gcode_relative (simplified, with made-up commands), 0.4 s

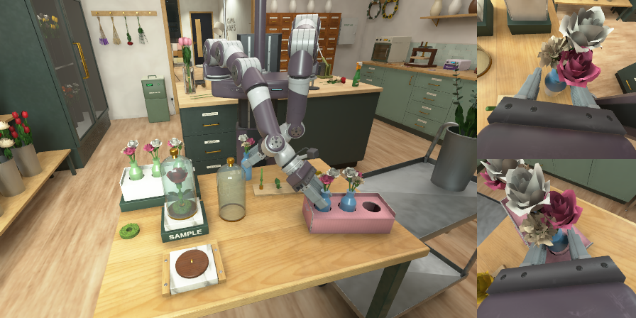R 610 181 87, 37 68 -63, 88 -48 0, 43. L 356 -53 85, -3 -78 -63, -100 3 1, 58. Base. Camera 1211 -43 535, -89 -5 -46, -4 100 -2

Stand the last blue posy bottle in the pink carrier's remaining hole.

T1 G91 G1 X0.1 Y0.3 Z-0.3 A0.1 B0.0 C0.1 S59.8
T2 G91 G1 X0.4 Y-1.0 Z-0.3 A-0.1 B0.1 C-0.1 S32.9
